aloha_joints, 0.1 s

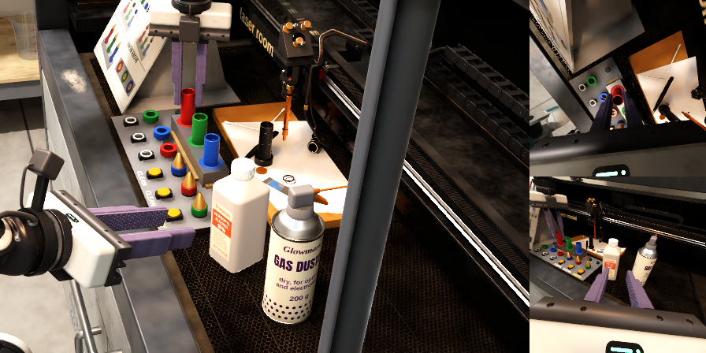R joints 88 66 -104 136 15 -27 -110, 472 -70 141, 64 67 -37, 72 -69 0, 41. L joints 105 65 -102 102 -84 91 -51, 449 356 86, 0 0 -100, 100 5 0, 24. Torso joints 283. Base. Camera 559 -793 726, 2 82 -57, 100 3 8
[1.825, 1.138, -1.772, 1.772, -1.462, 1.580, -0.899, 0.19, 1.529, 1.149, -1.817, 2.376, 0.265, -0.468, -1.928, 0.32, 0.283, 0.000, 0.000, 0.000]

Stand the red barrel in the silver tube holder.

[1.815, 1.140, -1.775, 1.775, -1.469, 1.568, -0.898, 0.12, 1.529, 1.150, -1.817, 2.376, 0.264, -0.468, -1.928, 0.32, 0.283, 0.000, 0.000, 0.000]
